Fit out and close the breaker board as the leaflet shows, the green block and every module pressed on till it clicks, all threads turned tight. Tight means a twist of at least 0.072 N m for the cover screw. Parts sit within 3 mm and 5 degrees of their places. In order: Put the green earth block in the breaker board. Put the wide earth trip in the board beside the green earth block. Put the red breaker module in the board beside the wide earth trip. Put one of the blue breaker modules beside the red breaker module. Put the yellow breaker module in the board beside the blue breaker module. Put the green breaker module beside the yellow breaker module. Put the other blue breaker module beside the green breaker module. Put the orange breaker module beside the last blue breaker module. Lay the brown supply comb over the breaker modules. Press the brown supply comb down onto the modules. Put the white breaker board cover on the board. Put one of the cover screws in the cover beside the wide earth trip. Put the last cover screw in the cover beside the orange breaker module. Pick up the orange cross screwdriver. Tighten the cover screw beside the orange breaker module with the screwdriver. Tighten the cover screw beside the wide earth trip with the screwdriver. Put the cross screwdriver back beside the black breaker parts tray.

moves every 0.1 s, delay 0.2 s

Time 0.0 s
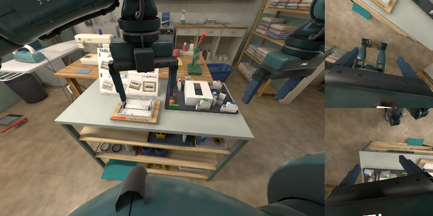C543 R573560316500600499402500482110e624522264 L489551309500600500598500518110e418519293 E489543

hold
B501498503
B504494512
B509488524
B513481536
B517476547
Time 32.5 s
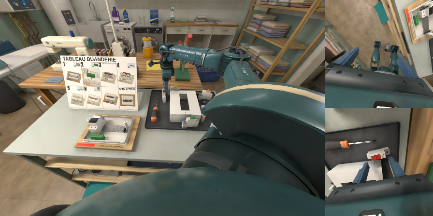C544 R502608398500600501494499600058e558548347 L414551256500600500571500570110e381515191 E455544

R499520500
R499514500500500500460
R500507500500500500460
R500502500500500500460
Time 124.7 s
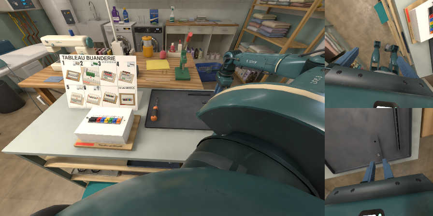C544 R579612386500600500507500600022e600539315 L414549256500600500571500570110e381516192 E455544

R500501500
R499506500
R497512500
R498519500
R499524500
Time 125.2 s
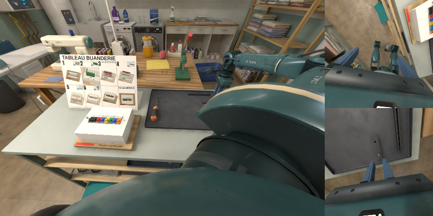C544 R578613386500600500507500600022e599540316 L414549256500600500571500570110e381516192 E455544

R500522500
R500516500501500500478
R500508500
hold
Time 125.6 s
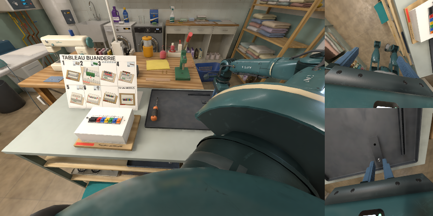C544 R578623386500600500507500600021e598540318 L414549256500600500571500570110e381516192 E455544

hold
R500499500
R500492500
R499482500
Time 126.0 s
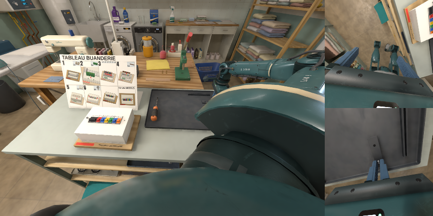C544 R578624386500600500507500600008e598540318 L414549256500600500571500570110e381516192 E455544

R499469500
R500459500499499500500
R499454499e505499492
R493455497500498500500e504501494
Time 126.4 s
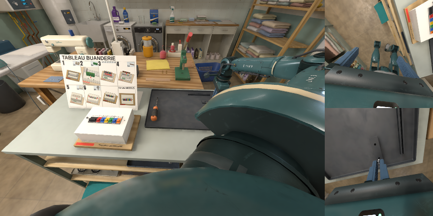C544 R578614386500600501507499600008e600539315 L414549256500600500571500570110e381516192 E455544

R480465491500487500500
R465478484500474500500
R452491479500465500500
R445499476499461500500
